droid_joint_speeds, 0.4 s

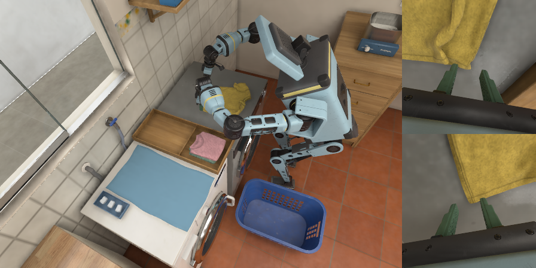R joints 137 14 -105 65 -76 76 -134, 654 -73 907, 15 8 -99, -7 100 7, 42. L joints 126 29 -85 81 88 -88 52, 625 147 908, 15 -9 -98, 1 100 -9, 43. Torso joints 321. Base. Camera 250 1072 2023, 24 -53 -82, -95 -28 -10

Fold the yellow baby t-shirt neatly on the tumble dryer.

[-0.12, -0.06, -0.04, -0.12, -0.04, -0.09, -0.06, 0.62, -0.11, -0.04, -0.04, -0.08, -0.08, 0.11, -0.05, 0.61, 0.003, 0.000, 0.000, 0.000]
